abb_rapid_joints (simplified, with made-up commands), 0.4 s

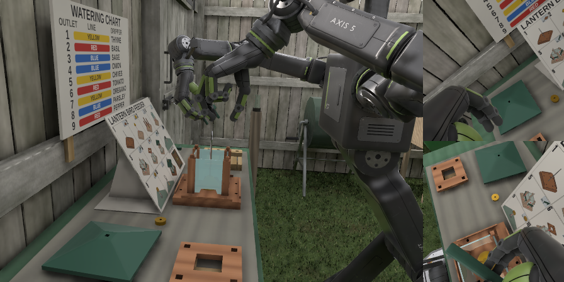R joints 102 18 -98 63 127 -86 11, 479 -32 1090, -69 -4 -72, 53 65 -54, 10, tips 14 36 124, 23 61 125, 6 61 125, -10 43 56, -22 41 51. L joints 134 85 -106 123 87 -80 38, 404 344 1157, 2 -3 -100, -100 4 -2, 26, tips 15 -26 124, 24 -67 125, 6 -67 125, -10 -40 66, -21 -39 60. Torso joints 450. Base. Camera 382 971 1271, 7 -96 -26, -100 -8 4
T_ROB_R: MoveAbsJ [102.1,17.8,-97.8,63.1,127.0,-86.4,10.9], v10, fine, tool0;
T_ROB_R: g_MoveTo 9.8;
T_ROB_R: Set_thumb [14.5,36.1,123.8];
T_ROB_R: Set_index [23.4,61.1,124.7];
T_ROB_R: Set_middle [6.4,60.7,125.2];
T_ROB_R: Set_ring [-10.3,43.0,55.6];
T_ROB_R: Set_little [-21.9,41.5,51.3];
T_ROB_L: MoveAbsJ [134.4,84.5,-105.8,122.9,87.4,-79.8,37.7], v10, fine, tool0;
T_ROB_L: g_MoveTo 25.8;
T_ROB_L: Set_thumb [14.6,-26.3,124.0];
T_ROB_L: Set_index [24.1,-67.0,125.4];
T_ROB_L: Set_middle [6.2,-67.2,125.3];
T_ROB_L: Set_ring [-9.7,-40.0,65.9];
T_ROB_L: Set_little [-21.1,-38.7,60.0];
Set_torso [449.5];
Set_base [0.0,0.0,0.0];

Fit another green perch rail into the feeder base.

T_ROB_R: MoveAbsJ [103.1,13.3,-96.5,65.7,123.2,-81.9,0.7], v100, fine, tool0;
T_ROB_R: g_MoveTo 0.0;
T_ROB_R: Set_thumb [14.7,48.2,119.8];
T_ROB_R: Set_index [22.4,54.2,122.1];
T_ROB_R: Set_middle [5.9,52.9,121.6];
T_ROB_R: Set_ring [-10.5,43.4,55.4];
T_ROB_R: Set_little [-21.4,41.4,51.3];
T_ROB_L: MoveAbsJ [134.4,86.5,-104.8,121.1,86.8,-83.1,35.6], v80, fine, tool0;
T_ROB_L: g_MoveTo 25.9;
T_ROB_L: Set_thumb [14.7,-25.5,124.1];
T_ROB_L: Set_index [24.1,-67.7,125.4];
T_ROB_L: Set_middle [6.7,-68.0,125.0];
T_ROB_L: Set_ring [-9.8,-40.2,65.7];
T_ROB_L: Set_little [-20.9,-39.1,59.6];
Set_torso [451.0];
Set_base [0.0,-0.2,0.0];
